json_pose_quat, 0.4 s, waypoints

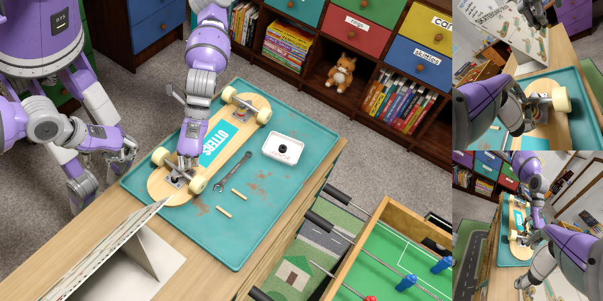R 333 -148 176, 0 -1 -100, 50 87 -1, 74, tips 14 2 124, 24 91 126, 7 92 125, -10 40 66. L 426 22 66, -1 0 -100, -48 88 1, 8, tips 18 -31 106, 18 -63 108, 6 -44 74, -10 -40 66. Base. Camera 827 -477 967, -30 53 -79, 80 59 9
{"right": {"position": [0.333, -0.148, 0.176], "rotation": [0.000, -0.257, -0.966, 0.003], "gripper": 0.074, "thumb": [0.014, 0.002, 0.124], "index": [0.024, 0.091, 0.126], "middle": [0.007, 0.092, 0.125], "ring": [-0.010, 0.040, 0.066]}, "left": {"position": [0.426, 0.022, 0.066], "rotation": [0.005, 0.250, -0.968, -0.002], "gripper": 0.008, "thumb": [0.018, -0.031, 0.106], "index": [0.018, -0.063, 0.108], "middle": [0.006, -0.044, 0.074], "ring": [-0.010, -0.040, 0.066]}, "base": [0.000, 0.000, 0.000]}

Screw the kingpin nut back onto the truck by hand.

{"right": {"position": [0.334, -0.148, 0.176], "gripper": 0.075, "thumb": [0.015, 0.002, 0.124], "ring": [-0.010, 0.040, 0.065]}, "left": {"position": [0.425, 0.024, 0.066], "rotation": [-0.001, 0.645, -0.764, -0.001], "ring": [-0.010, -0.041, 0.065]}}
